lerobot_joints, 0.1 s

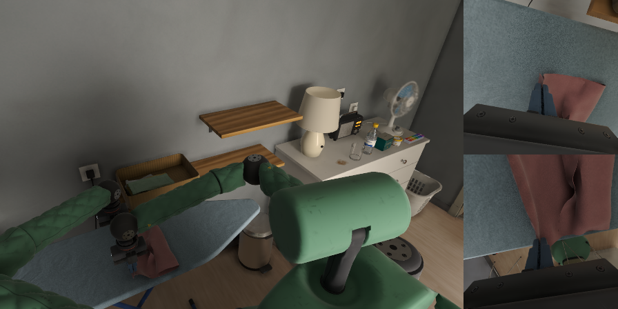R joints 86 3 -98 95 -95 82 93, 635 271 50, 1 1 -100, 0 -100 -1, 2. L joints 93 47 -105 95 90 -77 -132, 831 282 54, 0 1 -100, 0 -100 -1, 2. Torso joints 728. Base. Camera -119 344 975, 72 -45 -53, -50 -86 4
{"right_j1.pos": 86.3, "right_j2.pos": 2.6, "right_j3.pos": -98.1, "right_j4.pos": 95.1, "right_j5.pos": -95.5, "right_j6.pos": 81.6, "right_j7.pos": 93.2, "right_grip.pos": 2, "left_j1.pos": 92.7, "left_j2.pos": 46.8, "left_j3.pos": -105.1, "left_j4.pos": 95.1, "left_j5.pos": 90.0, "left_j6.pos": -77.0, "left_j7.pos": -131.9, "left_grip.pos": 2, "t1.pos": 727.8, "forward.pos": 0.0, "left.pos": 0.0, "turn_left.pos": 0.0}

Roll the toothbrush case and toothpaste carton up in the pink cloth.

{"right_j1.pos": 86.8, "right_j2.pos": 4.4, "right_j3.pos": -97.2, "right_j4.pos": 96.8, "right_j5.pos": -94.9, "right_j6.pos": 81.5, "right_j7.pos": 93.1, "right_grip.pos": 0, "left_j1.pos": 93.6, "left_j2.pos": 45.8, "left_j3.pos": -104.7, "left_j4.pos": 95.7, "left_j5.pos": 89.8, "left_j6.pos": -78.5, "left_j7.pos": -130.2, "left_grip.pos": 0, "t1.pos": 727.6, "forward.pos": 0.0, "left.pos": 0.0, "turn_left.pos": 0.0}
